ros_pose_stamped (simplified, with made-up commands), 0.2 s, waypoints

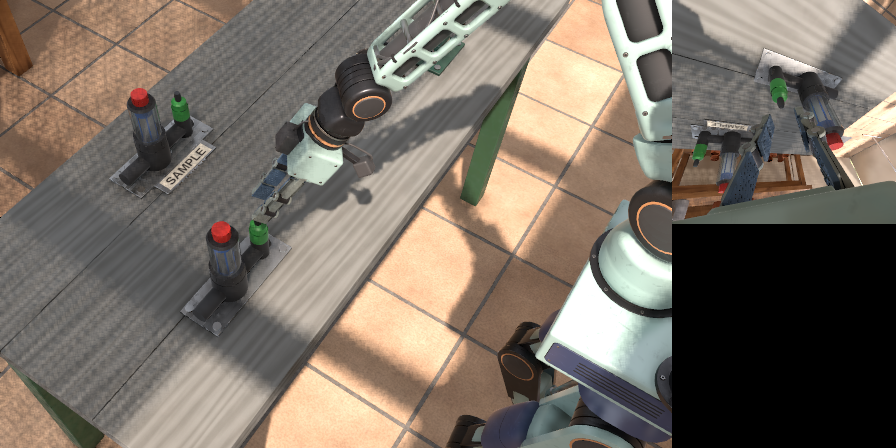R 569 162 958, 40 31 -86, -61 79 0, 35. Base. Camera 124 688 1882, 29 -49 -82, -83 -55 4
pose: {position: {x: 0.5692, y: 0.1623, z: 0.9581}, orientation: {x: -0.310, y: 0.915, z: 0.084, w: 0.246}}
gripper: {position: 0.0351}
base: {forward: 0.0000, left: 0.0000, turn_left: 0.000}

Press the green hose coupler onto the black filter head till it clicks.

pose: {position: {x: 0.5235, y: 0.1513, z: 1.0322}, orientation: {x: -0.313, y: 0.914, z: 0.083, w: 0.245}}
gripper: {position: 0.0496}
base: {forward: 0.0000, left: 0.0003, turn_left: 0.000}
